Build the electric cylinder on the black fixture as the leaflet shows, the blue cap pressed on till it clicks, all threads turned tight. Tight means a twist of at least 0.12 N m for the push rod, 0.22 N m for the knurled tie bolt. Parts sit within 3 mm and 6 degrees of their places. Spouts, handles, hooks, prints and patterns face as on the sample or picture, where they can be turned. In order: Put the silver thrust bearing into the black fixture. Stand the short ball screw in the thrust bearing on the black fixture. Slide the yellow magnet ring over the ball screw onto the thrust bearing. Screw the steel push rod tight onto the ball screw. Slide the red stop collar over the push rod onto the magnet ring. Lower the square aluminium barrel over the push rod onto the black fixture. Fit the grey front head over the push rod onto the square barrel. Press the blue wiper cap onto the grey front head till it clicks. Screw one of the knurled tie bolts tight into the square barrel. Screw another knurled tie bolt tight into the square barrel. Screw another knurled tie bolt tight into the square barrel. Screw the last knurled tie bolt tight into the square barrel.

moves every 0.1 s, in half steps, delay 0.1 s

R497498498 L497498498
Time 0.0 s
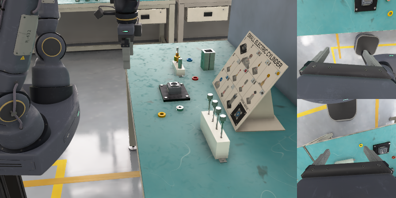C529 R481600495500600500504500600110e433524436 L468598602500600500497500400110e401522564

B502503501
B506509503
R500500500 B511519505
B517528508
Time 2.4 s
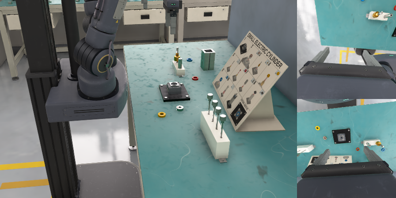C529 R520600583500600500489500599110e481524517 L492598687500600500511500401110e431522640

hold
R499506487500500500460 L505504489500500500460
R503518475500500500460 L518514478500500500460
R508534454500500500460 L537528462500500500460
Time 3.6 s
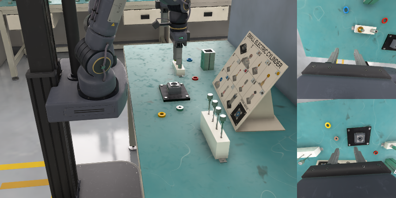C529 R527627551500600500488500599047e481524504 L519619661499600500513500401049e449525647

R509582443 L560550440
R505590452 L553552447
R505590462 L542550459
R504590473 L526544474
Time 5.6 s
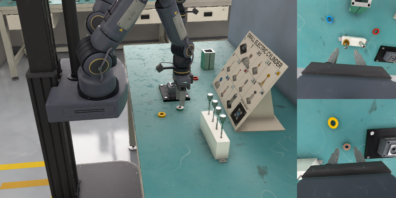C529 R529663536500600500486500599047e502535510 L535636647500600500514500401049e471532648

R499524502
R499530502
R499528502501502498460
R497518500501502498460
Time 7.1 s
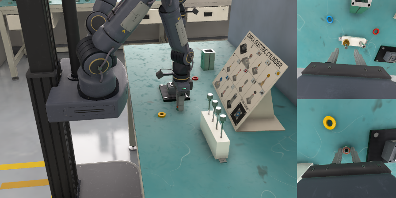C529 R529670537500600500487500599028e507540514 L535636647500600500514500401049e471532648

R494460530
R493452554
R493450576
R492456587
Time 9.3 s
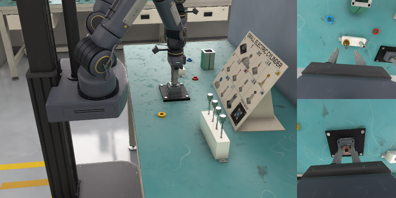C529 R525658573500600500487500599028e500537532 L535636647500600500514500401049e471532648

R500506497
hold
R498500499
hold
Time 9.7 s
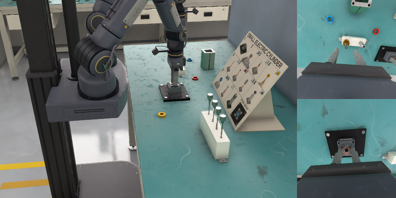C529 R525659573500600500487500599028e501538532 L535636647500600500514500401049e471532648

hold
L498514499
L499528502
L499540502
L500544500
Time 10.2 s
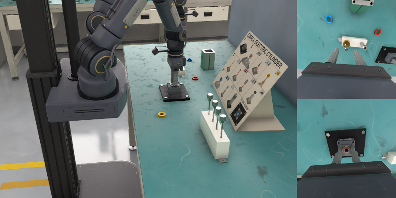C529 R525659573500600500487500599028e501538533 L535639647499600500514500401049e472533648

L498546499
L497546498
L497544498
L498542499
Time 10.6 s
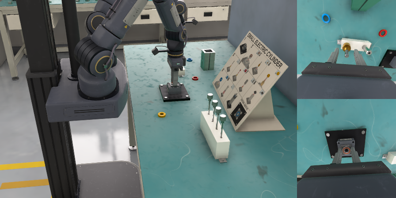C529 R525659573500600500487500599028e501538533 L535651647499600500514500401049e478537649

L498538499500500497500
R498500499500500500514 L498530499500500497460
L498518499500500500460
L500506497500502500460
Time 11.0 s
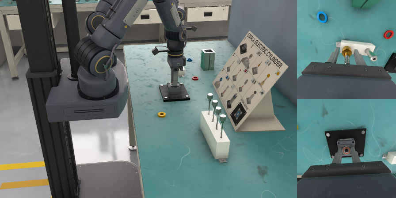C529 R525659573500600500487500599028e501538533 L535659647500600500514500401049e482540650

L500498497500500500460
L498498499500500500467
R500500497
hold
hold
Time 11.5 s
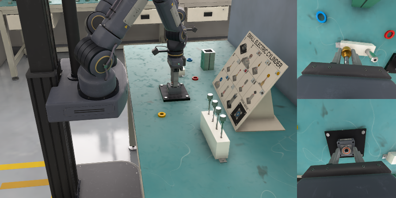C529 R526659573500600500487500599042e501538533 L535659647500600500513500401030e483541651

hold
R498484499 L498484499
R497470498500500500507e492488480 L498468499
R494464488 L498446496
R488468472 L497432493
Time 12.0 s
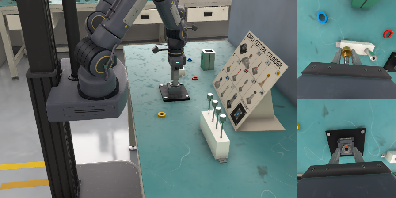C529 R526657573500600500487500599042e500536531 L535657647500600499513499401030e481540650

R476482444 L497424483
R466500420 L495426469
R462510402 L492438445
R460512398 L489452426
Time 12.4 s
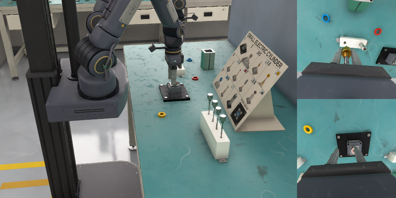C529 R521653562500600500487500599049e495532522 L534642644500600500514500401030e473533648

R460514398 L486472409
R460514398 L484488398
R460512398498500499500 L485498394
R461514403 L484500395
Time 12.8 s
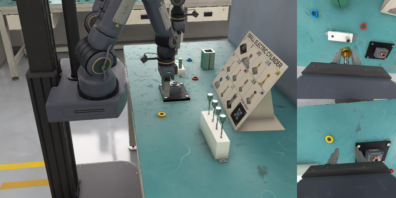C529 R513656540500600500487499599049e491528510 L532635625500600500514500401030e471529642

R464520416 L483500392
R473524434 L484500395500500500500
R483528461 L485500394e528504461
R493528485 L485500396
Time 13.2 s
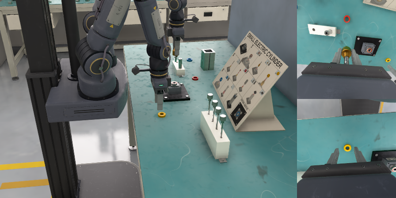C529 R506660522500600500487500599049e488527503 L529636603500600500514500401030e475529633

R498516499 L486504402
L486510406
L487522425
L489532443
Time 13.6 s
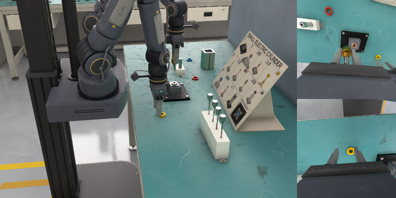C529 R505664520500600500487500599049e492529506 L526637581500600500514500401030e482530623

L495534469
R499500502 L496528488
L498514499
hold
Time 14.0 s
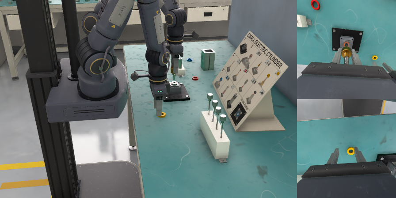C529 R505664520500600500487500599049e492529506 L525644573500600500514500401030e487533616

hold
hold
L497500500
L500504500
L500506500
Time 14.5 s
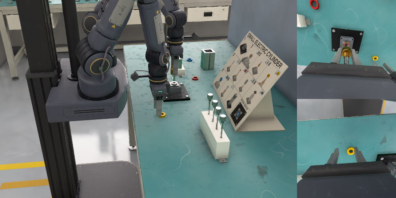C529 R505664520500600500487500599049e492529506 L525645573500600500513500401030e487533616

L502508501
L499508502
L499508502
L497508500
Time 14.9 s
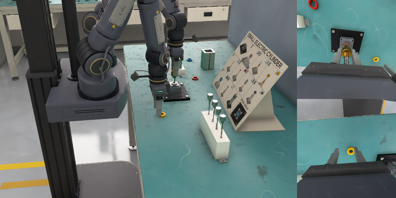C529 R505664520500600500487500599049e492529506 L526648573500600500513500401030e489534615

L497508500
L497508500
L499508502
L499508502
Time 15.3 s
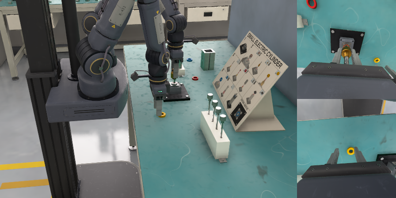C529 R505664520500600500487500599049e492529506 L526650573500600500513500401030e490535615

L500508500
L498508499
L497508500
L497508500
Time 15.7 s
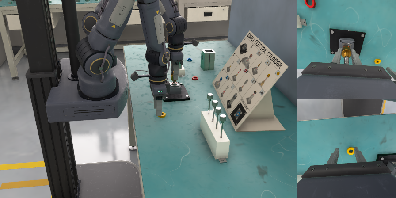C529 R505664520500600500487500599049e492529506 L526652573500600500514500401030e491536614

L499508502
hold
hold
L498500499
hold
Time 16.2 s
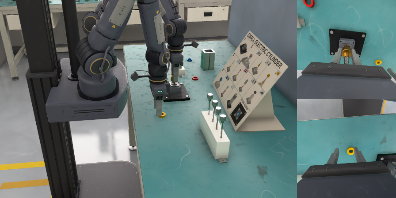C529 R505664520500600500487500599049e492529506 L526654573500600500513500401030e492537613

hold
R505504506
R512510514
R517518522
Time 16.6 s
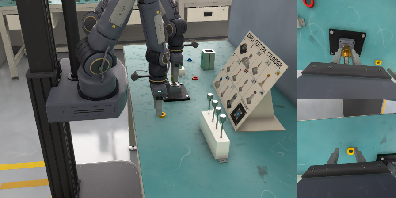C529 R506664521500600500487500599049e493530507 L526654573500600500513500401030e492537613

R518522523
R514522515
R504520505501498498460 L497500500500500500513
R499514502501500498460
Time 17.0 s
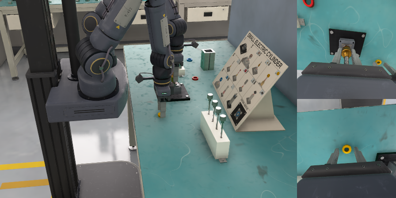C529 R510669525500600500487500599049e499534513 L526654573500600500513500401030e492537613

R497506500500500500460
hold
R497498500500500500460
R497498500500500500468
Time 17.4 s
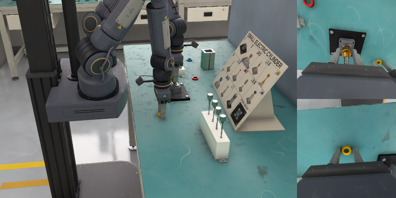C529 R510671525500600500486500599032e501535515 L526654573500600500513500401044e492537613

hold
hold
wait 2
L499486502
R500496500 L499470502
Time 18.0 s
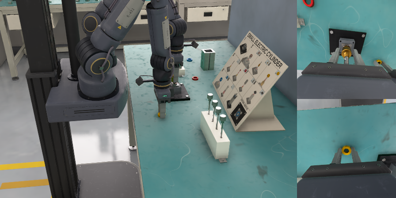C529 R510671525500600500486500599030e501535515 L526654573500600500513500401043e492537613

R499486502 L497442500
R499470502 L497422500
R498448506 L497416500
R501430513 L499426502500498500493
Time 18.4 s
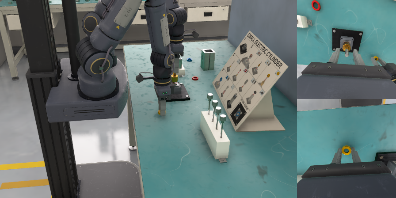C529 R510666525500600500486500599030e498533512 L526641573500600500513500401043e486532617

R507420525 L502452518500494500500
R512418535 L504472540500490500500
R516422550 L509492567500482500500
R519430563 L512506590500474500500
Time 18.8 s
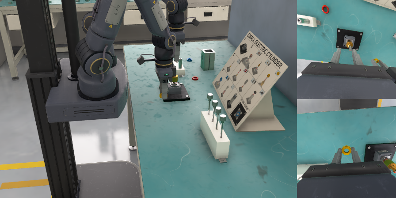C529 R511652530500600500486500599030e484525501 L526631577500600500517500402037e479529622

R521440574 L514514601500468500500
R522450579 L514514601500466500500
R525460582 L514512601500466500500e489504539
R527466586 L514512601500466500500e492506539
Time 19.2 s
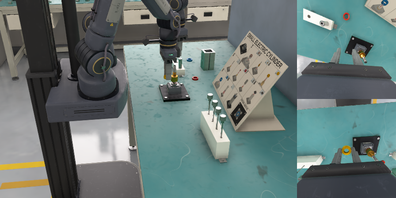C529 R517637547500600500486500599030e480524504 L530634600500600499542500409036e476528630

R526472585 L514512601501466498500
R524476581 L514512598501466498500
R522484572e529514538 L514514601500468500500
R520492561 L514514598502472501500
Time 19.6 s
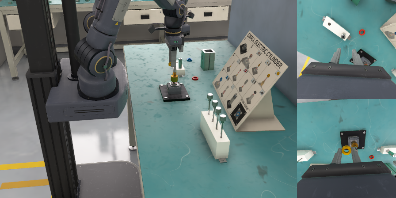C529 R522632563500600500486500599030e485525513 L533637619500600499561499421036e474529637

R513506541 L511520581503478500500
R505514523 L509524560501486498500
R501512506 L502526531500492500500
L500526510
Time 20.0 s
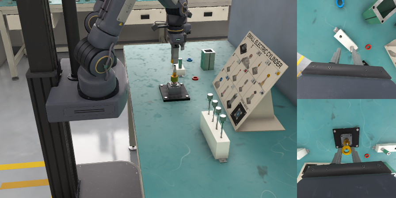C529 R525633573500600500486500599030e490528520 L536642638500600500574500433036e475532642

L498516499
hold
hold
R498498499
hold
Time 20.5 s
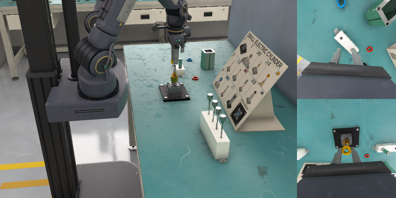C529 R525633573500600500486500599030e490528520 L536645639500600500574500433036e478533642

R498504499
R498510499
R500514497
R500518497
R498524499
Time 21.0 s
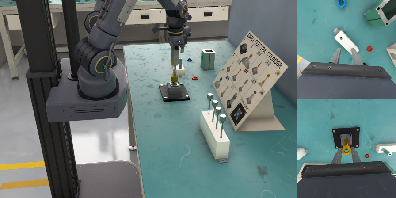C529 R525635573500600500486500599030e491529521 L536645639500600500574500433036e478533642

R498530499
R498534499
R498538499
R498534499
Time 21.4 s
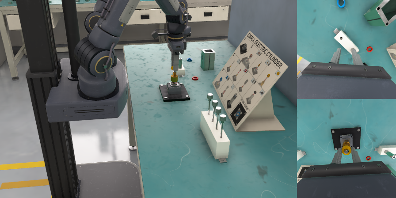C529 R526641573500600500486500599030e494531524 L536645639500600500574500433036e478533642

R498528499
R498520499
R498512499
hold
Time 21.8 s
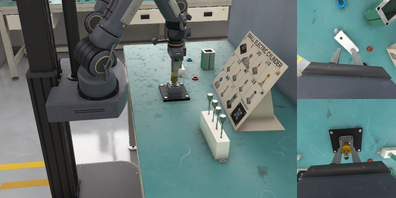C529 R526648573500600500486500599030e497533527 L536645639500600500574500433036e478533642

hold
R497500498
hold
L500498497
